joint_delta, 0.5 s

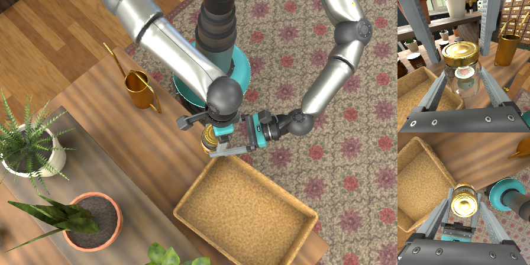R joints 110 11 -117 68 -64 77 127, 491 -23 193, 1 -1 -100, -97 -23 -1, 70. L joints 59 36 -73 76 139 -44 95, 490 -30 135, 12 -94 -31, -99 -12 -1, 68. Torso joints 188. Camera 735 -73 985, -30 1 -95, 0 100 1

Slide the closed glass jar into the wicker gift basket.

R489553516518544457475503 L499501500501500503499490 T501
